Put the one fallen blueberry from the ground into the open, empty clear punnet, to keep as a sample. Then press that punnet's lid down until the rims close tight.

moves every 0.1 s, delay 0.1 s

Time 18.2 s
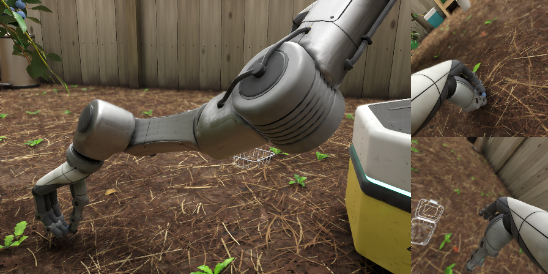C516 R574517552500600500449500586104t509490633i525612635m507613635r489613631e665433553 L438593420503600499597496478002t517460634i525436635m506448635r489447632e528523358

L549497533501506500500t500497499e520512498
L545496539500506500500
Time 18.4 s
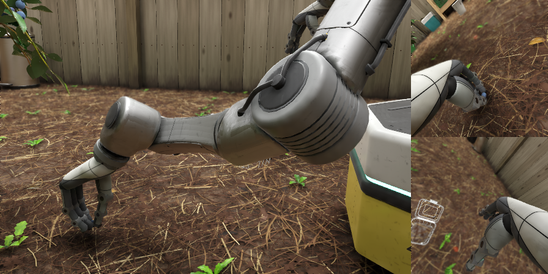C516 R574517552500600500449500586104t509490633i525612635m507613635r489613631e665433553 L449593426503600499596497474001t517460634i525436635m506449635r489447632e533525357

L541495544500507500500m500501500
L538494546501506500500
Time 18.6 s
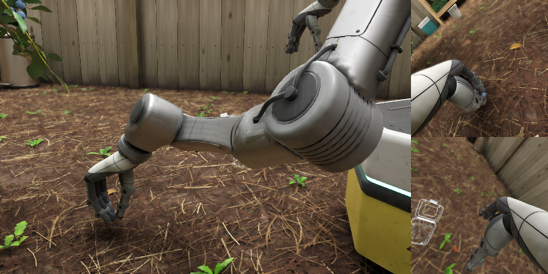C516 R574517552500600500449500586104t509490633i525612635m507613635r489613631e665433553 L458592435502600499595497469001t517459634i525436635m506449635r489447632e535528360

L537495546501506500500i500502500
L537495546500506500500
